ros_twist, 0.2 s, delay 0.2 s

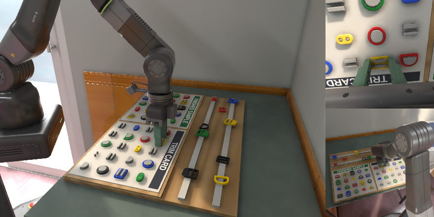R 516 -208 30, -1 0 -100, 45 89 0, 33. Camera 430 -854 439, 13 89 -43, 99 -15 -2

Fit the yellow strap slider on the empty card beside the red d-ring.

twist: {linear: {x: 0.000, y: 0.000, z: 0.000}, angular: {x: 0.00, y: 0.00, z: 0.00}}
gripper: {position: 0.048}
